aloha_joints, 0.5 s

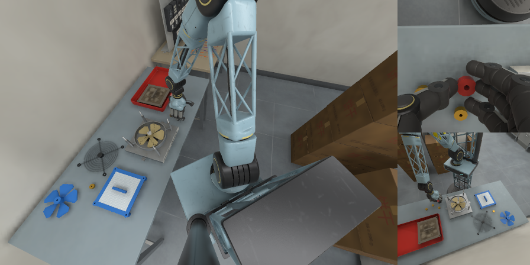R joints 15 31 22 125 -18 29 -113, 566 45 49, -4 4 -100, -68 73 6, 22, tips 0 -20 175, 30 12 176, 0 26 179, -30 12 176. Torso joints 491. Camera 0 175 805, 44 -21 -87, -43 -90 0
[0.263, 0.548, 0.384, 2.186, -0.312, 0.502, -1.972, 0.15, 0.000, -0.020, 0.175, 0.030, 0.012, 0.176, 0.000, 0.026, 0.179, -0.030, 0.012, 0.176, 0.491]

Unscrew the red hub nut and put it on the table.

[0.233, 0.593, 0.350, 2.189, -0.350, 0.447, -1.945, 0.05, 0.000, -0.013, 0.173, 0.030, 0.015, 0.177, 0.000, 0.014, 0.176, -0.030, 0.015, 0.177, 0.491]
